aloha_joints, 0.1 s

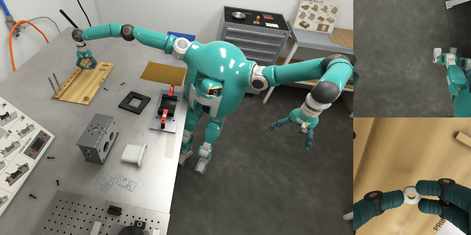R joints 77 94 -113 31 -42 79 -16, 284 -796 964, 0 0 -100, -78 63 0, 13, tips 0 -17 129, 12 12 130, -12 14 130. L joints 2 129 17 94 -51 95 -75, 353 435 1193, 0 1 -100, 0 -100 -1, 126, tips 0 75 145, 12 -74 147, -12 -74 147. Torso joints 483. Base. Camera 1006 240 1804, -60 -28 -75, -50 86 8
[0.035, 2.255, 0.304, 1.641, -0.887, 1.650, -1.315, 1.00, 0.000, 0.075, 0.145, 0.012, -0.074, 0.147, -0.012, -0.074, 0.147, 1.345, 1.645, -1.980, 0.537, -0.731, 1.378, -0.274, 0.10, 0.000, -0.017, 0.129, 0.012, 0.012, 0.130, -0.012, 0.014, 0.130, 0.483, 0.000, 0.000, 0.000]

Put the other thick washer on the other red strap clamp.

[0.072, 2.229, 0.291, 1.658, -0.904, 1.667, -1.303, 1.00, 0.000, 0.075, 0.145, 0.012, -0.074, 0.147, -0.012, -0.074, 0.147, 1.374, 1.682, -1.985, 0.600, -0.759, 1.358, -0.252, 0.00, 0.000, -0.014, 0.128, 0.012, 0.009, 0.129, -0.012, 0.010, 0.129, 0.483, -0.019, 0.008, 0.000]
